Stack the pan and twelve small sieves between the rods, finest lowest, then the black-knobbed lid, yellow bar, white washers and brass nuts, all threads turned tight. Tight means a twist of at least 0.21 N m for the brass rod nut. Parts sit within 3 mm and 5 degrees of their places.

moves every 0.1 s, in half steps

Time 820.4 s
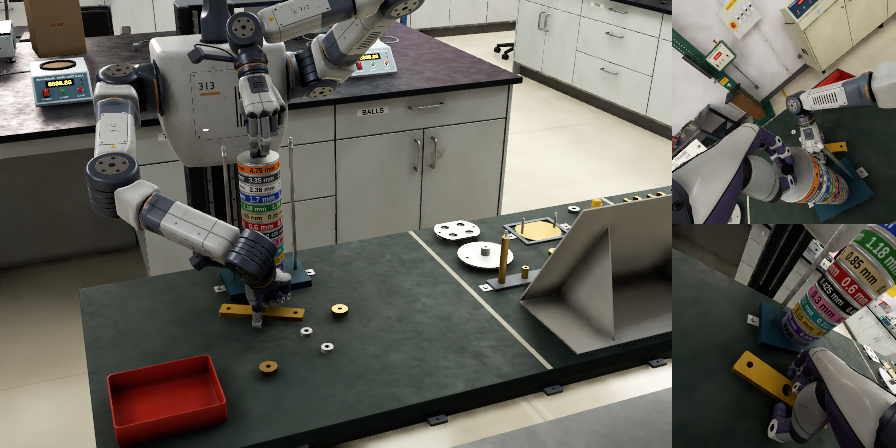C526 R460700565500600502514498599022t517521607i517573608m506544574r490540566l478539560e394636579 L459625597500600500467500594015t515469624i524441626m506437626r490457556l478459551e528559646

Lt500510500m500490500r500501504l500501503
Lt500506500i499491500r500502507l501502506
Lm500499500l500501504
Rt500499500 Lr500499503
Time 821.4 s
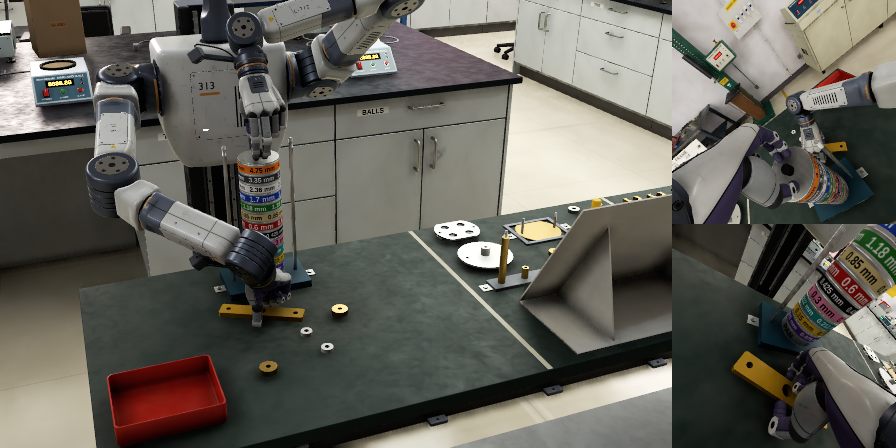C526 R460700565500600502514498599017t517524606i517569608m506544574r490540565l478539559e394636579 L459625597500600500467500594034t515478625i523429626m506429626r490460566l479460559e528559646

Rt500507498i501492497l501501497 Ll500501501
Rm500500497r500500497
Rt501508498i501491498m500500497r500500497l501500498
Ri501491497m500500497r500500497l501500498
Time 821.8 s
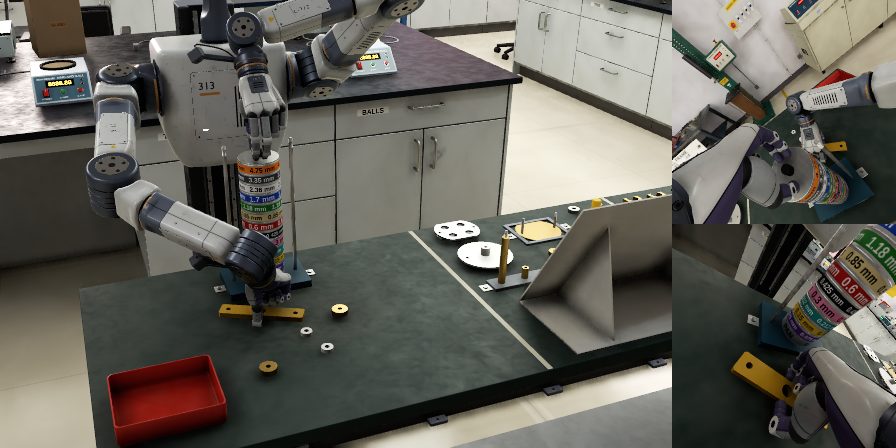C526 R460700565501600502514498599016t517525606i517568608m506544569r490540562l479540556e394636579 L459625597500600500467500594034t515478625i523429626m506429626r490460566l478461560e528559646

Rt501509497m500500497r500500497l500500498
R500498500m500500497r500500497l500500498
R500476500
R498450499m500500497r500501498l500501498e489470490
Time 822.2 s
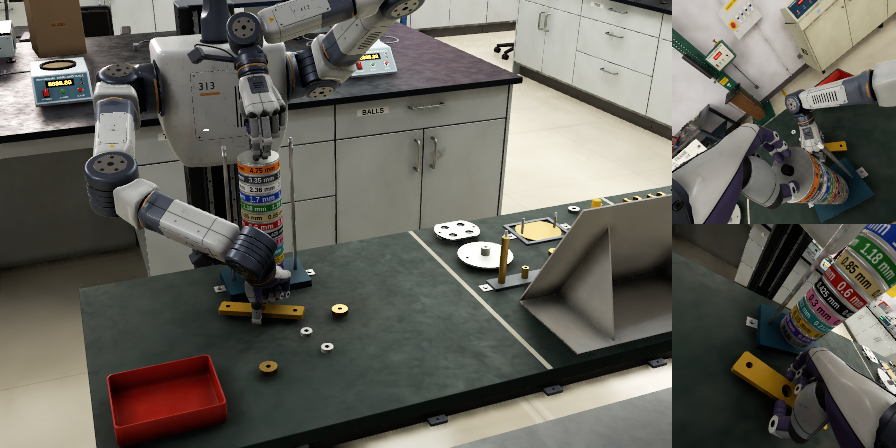C526 R460697564501600502514498599016t517525607i517568608m506544566r490540559l479540554e393635579 L459625597500600500467500594034t515478625i523429626m506429626r490460566l478461560e528559646

R490416493500512500500e467456486
R476394486500526500500e444450483 L500496500
R460386476500540500500m500501498r499501499l500501498e422450486 L502484496
R449392468502552501500e408448493 L508470488500502500500
